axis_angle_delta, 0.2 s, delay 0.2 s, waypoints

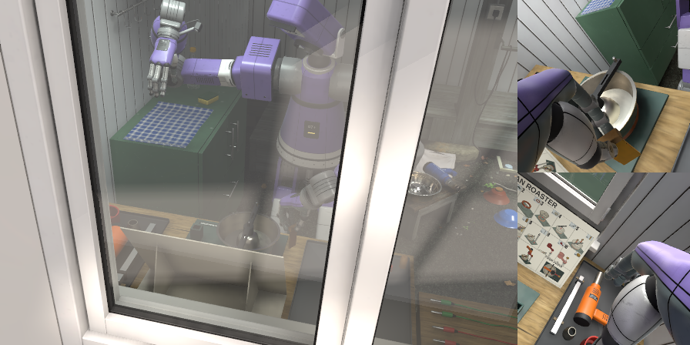R 285 -424 476, 0 0 -100, 100 0 0, 96, tips 15 -12 123, 21 106 124, 4 106 125, -13 107 122. L 465 17 176, -2 -1 -100, 58 81 -2, 8, tips 15 -36 124, 21 -59 125, 4 -58 126, -12 -53 122. Base. Camera 1697 146 1087, -84 -16 -51, -22 97 5

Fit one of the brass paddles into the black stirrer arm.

right position: 0.0 0.0 0.1; rotation: -0.88 0.43 -0.18 0.2
left position: 0.4 -4.3 0.5; rotation: -0.04 -0.04 1.00 9.5; gripper: 0.0; thumb: 0.0 -1.0 -0.3; index: 0.1 0.6 -0.2; middle: 0.0 0.4 -0.2; ring: 0.0 0.0 0.0
base: 0.0 0.0 0.0
